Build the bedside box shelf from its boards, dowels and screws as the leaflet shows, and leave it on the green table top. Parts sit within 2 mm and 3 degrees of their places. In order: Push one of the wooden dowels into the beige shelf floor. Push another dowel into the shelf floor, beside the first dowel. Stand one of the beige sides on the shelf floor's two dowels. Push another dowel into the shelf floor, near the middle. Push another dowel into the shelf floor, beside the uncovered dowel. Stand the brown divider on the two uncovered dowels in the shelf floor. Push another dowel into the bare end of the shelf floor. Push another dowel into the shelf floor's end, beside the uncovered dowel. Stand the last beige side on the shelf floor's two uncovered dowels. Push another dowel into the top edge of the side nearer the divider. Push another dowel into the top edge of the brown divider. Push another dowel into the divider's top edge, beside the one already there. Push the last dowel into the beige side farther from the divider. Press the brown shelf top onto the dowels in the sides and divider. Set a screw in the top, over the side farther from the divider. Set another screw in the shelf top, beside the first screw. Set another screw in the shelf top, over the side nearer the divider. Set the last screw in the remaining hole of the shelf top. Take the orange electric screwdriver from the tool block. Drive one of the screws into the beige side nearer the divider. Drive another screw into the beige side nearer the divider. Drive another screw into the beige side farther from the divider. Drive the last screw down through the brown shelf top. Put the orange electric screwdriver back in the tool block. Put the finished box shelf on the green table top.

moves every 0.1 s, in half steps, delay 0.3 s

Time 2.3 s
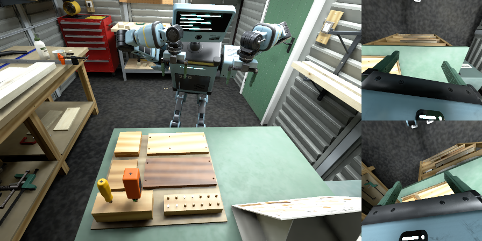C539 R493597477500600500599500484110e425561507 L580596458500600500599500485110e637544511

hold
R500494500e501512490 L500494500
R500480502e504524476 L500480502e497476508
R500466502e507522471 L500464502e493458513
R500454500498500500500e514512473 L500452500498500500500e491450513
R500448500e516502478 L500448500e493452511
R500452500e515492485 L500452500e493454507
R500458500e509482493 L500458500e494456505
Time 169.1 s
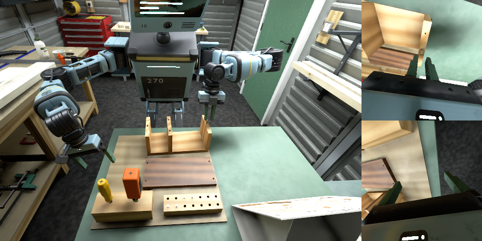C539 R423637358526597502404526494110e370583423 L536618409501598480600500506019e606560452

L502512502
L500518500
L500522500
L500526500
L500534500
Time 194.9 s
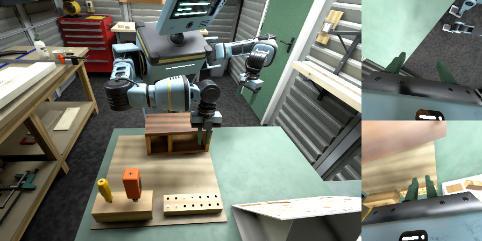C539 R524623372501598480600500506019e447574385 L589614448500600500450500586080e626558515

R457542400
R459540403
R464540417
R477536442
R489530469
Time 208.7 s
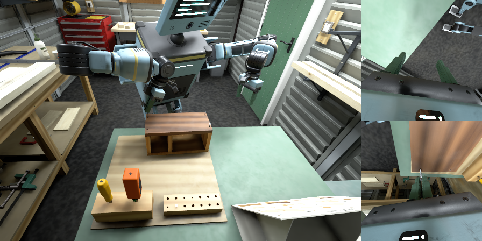C539 R463613415463591484540500409006e415548392 L589614448500600500450500586080e626559515

R502514500
R500510500
hold
hold
hold
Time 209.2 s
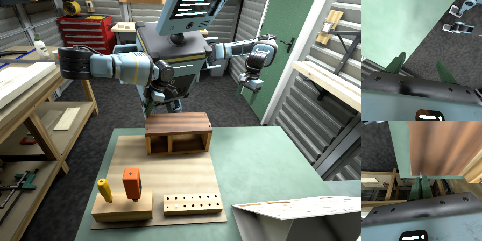C539 R463617415463591484540500409006e416550391 L589614448500600500450500586080e626559515

R500500500500500500513
hold
hold
hold
hold
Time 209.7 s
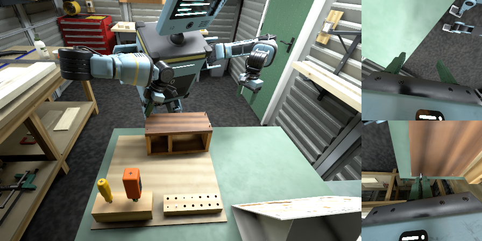C539 R463618415463591484540500409006e416550391 L589614448500600500450500586080e626559515

hold
R502480496
R507460485502496500500
R518458456504484498500
R529466425506472495500e480500506
R535474404510466495500e484504503
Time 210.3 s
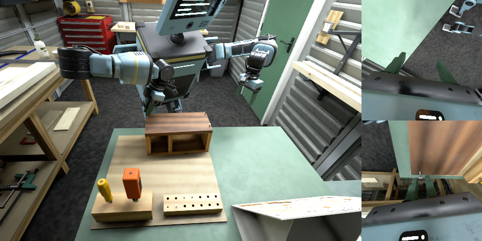C539 R463615414463591484541500409019e415550391 L589614448500600500450500586080e626559515

R541478396510462495500
R542480394509460493500
R542482394507460493500
R542490394507460493500e515508493
R542498394507460493500
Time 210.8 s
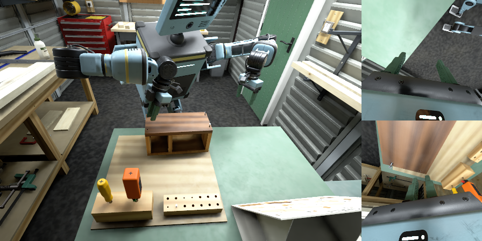C539 R472606392472594482565505424019e411550392 L589614448500600500450500586080e626559515

R541520398506460495500
R539546404504462496500
R538562406502464496500
R536568410499466494500
R536570414499468494500e535536487
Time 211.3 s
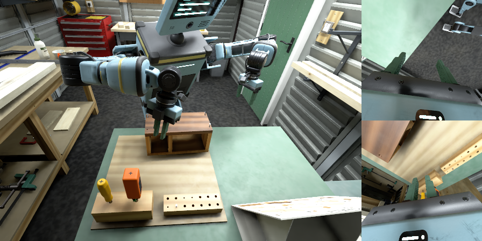C539 R483607364483597481588506453019e416554390 L589614448500600500450500586080e626558515

R536572414500468496500e543534486
R536572414500466496500
R534570416499466494500
R533568423499470494500
R528562433500474496500
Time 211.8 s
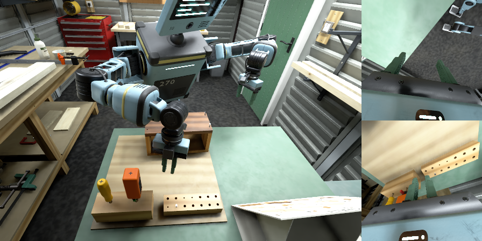C539 R492625340493598480598503483019e426565385 L589614448500600500450500586080e626559515

R522550456498482498500
R512538477498490498500
R505522491
R502508498
hold
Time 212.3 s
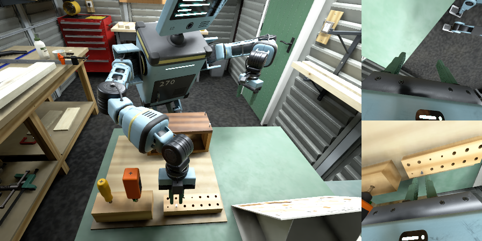C539 R499641323501598480600501506019e440577384 L589614448500600500450500586080e626559515

hold
R500512500
R500524500
R500528500
R500522500
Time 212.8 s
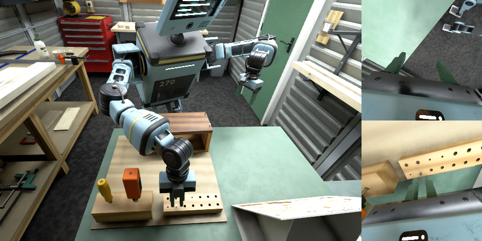C539 R500643322501598479600500507019e442578384 L589614448500600500450500586080e626559515

R500512500
hold
hold
R500500502500500500481
hold
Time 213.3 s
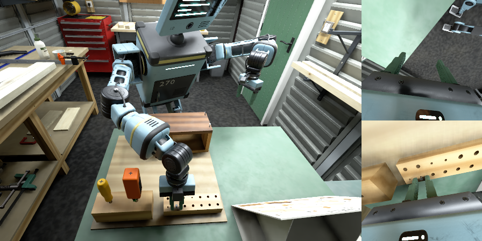C539 R500648322501598479600500506019e442581384 L589614448500600500450500586080e626559515

hold
hold
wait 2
R500476500
R500448500
R497420506
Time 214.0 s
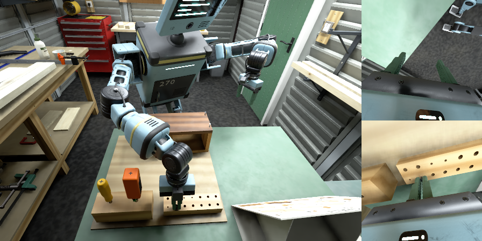C539 R500648322501598479600500506006e442581384 L589614448500600500450500586080e626559515

R492408519
R478418546
R464440572e422454505
R456452588
R453452597
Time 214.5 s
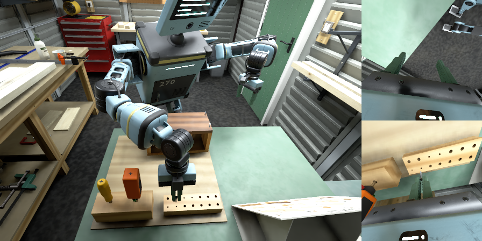C539 R499633324502598479600500506006e438573384 L589614448500600500450500586080e626559515

R451454601
R451452601
R449460605
R448474607e432486528
R448482609e436490530
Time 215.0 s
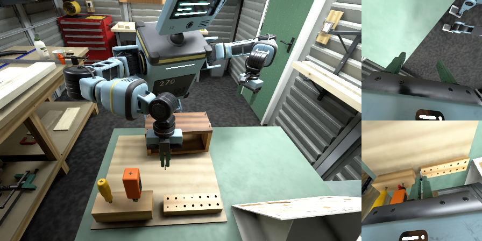C539 R488618347502598478600500506006e415564388 L589614448500600500450500586080e626558515

R448484609e441492532
R451486603
R456490590502500502500
R470502565
R483514538
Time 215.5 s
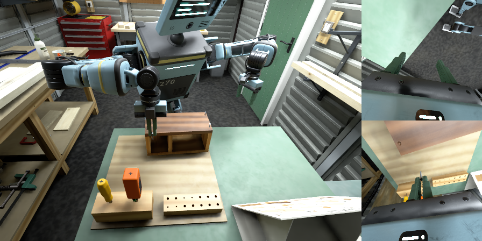C539 R472609379502598478600499506006e393560397 L589614448500600500450500586080e626559515

R494516517
hold
hold
R500500500
hold
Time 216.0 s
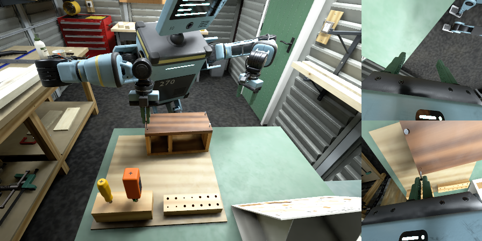C539 R466611391501598479600500506006e389562399 L589614448500600500450500586080e626559515

R500504504
R499510508
R498514504
R500516496
R499518494
R500518498
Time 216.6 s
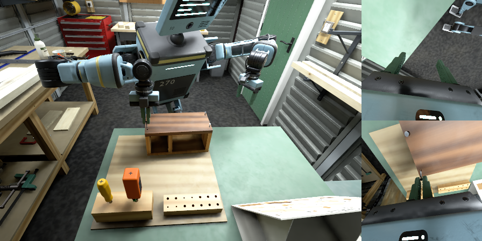C539 R466612392501598479600500507006e389562399 L589614448500600500450500586080e626559515

R500516502
R500514502
R500510500
hold
hold
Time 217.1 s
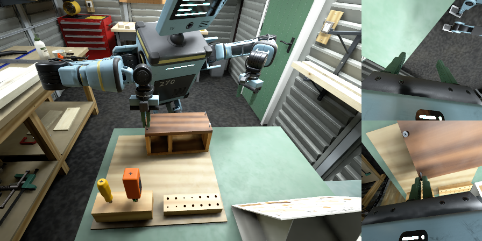C539 R466616392501598479600500506006e389564399 L589614448500600500450500586080e626559515

R500500500500500500513
hold
hold
hold
hold
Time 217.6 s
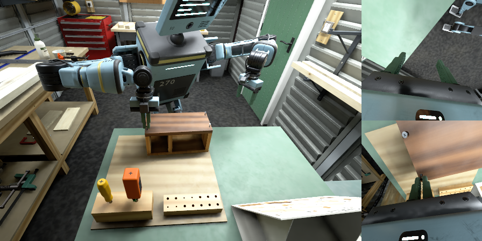C539 R466618392501598479600500506009e389565399 L589614448500600500450500586080e626559515

hold
R500480496500504500500
R501460486502510498500
R500454458504528496500e504482502
R499460428507550493540e506480499
R500466408509566489540
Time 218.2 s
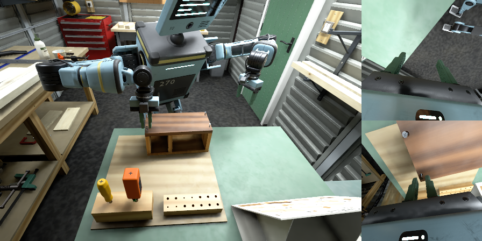C539 R466615391501598479600500504019e389563399 L589614448500600500450500586080e626559515

R499472398509572489540
R500474394509574489528
R500474394507576491500
R500474394507576493500
R500474396508574495500e552480481
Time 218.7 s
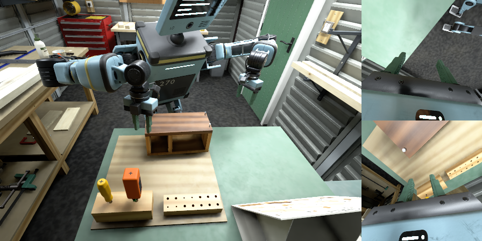C539 R466606372500599486591494459048e392561398 L589614448500600500450500586080e626559515

R499476398508572495500
R499476402506570497500
R500480412506562497500
R503484421504554498500
R502494438504544500500
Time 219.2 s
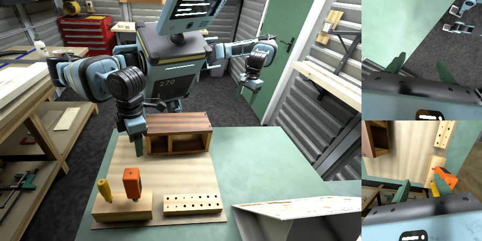C539 R466598343500600495541495409061e406557392 L589614448500600500450500586080e626559515

R500506458502530500500
R500512476500518500500
hold
hold
R500500498
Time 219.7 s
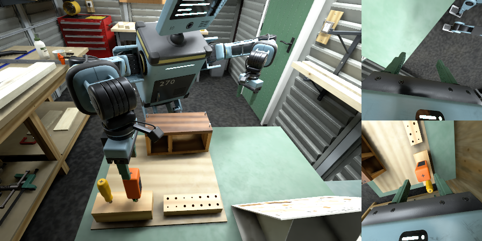C539 R466595325500600500496500400061e424556388 L589614448500600500450500586080e626559515

hold
hold
hold
R498520504500492500500
R497544508500486500500
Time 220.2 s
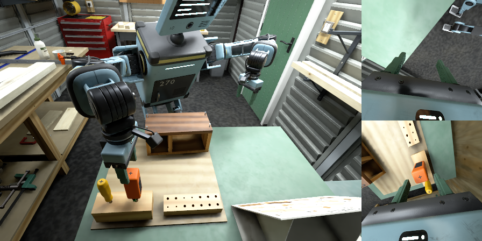C539 R466596323500600500493500400061e426557387 L589614448500600500450500586080e626559515

R497572506500488500500
R496586502500494500500
R498586500
R500572500
R502552502
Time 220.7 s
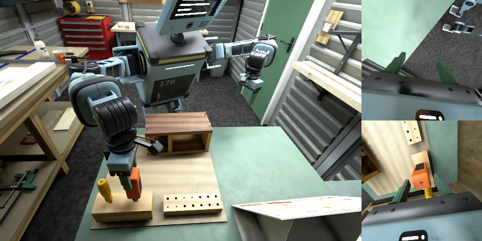C539 R465608324500600500501500400061e421561387 L589614448500600500450500586080e626559515

R500532500e496508500
R500516500e500498500
hold
hold
R500504500500498500460
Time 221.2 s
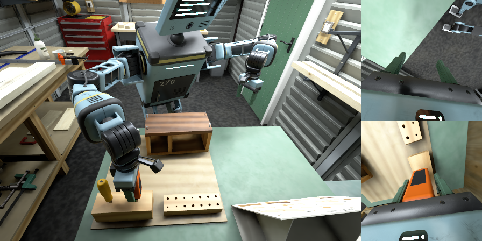C539 R465623324500600500501500400061e419568386 L589614448500600500450500586080e626559515

R498504500500498500460
R498504500502500500460
R498504500502502500490
R498504502502500500490
R498504502500500500490
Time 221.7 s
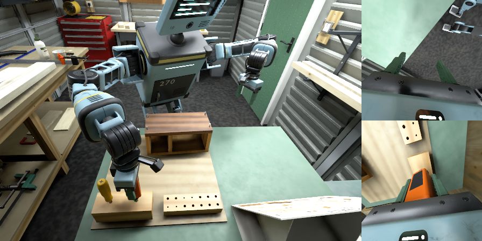C539 R465623324500600499502499400049e419567386 L589614448500600500450500586080e626559515

hold
R500504500502500502500
hold
hold
hold
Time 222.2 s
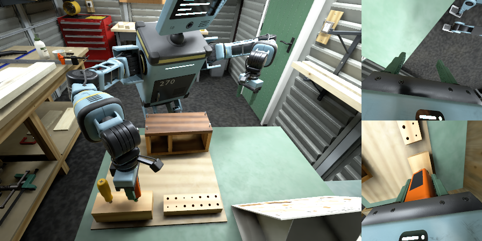C539 R465623324501600499502499400049e418567386 L589614448500600500450500586080e626559515

hold
hold
hold
hold
hold
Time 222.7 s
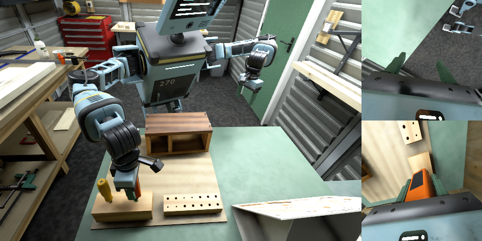C539 R465623324500600499502499400049e419567386 L589614448500600500450500586080e626559515

hold
hold
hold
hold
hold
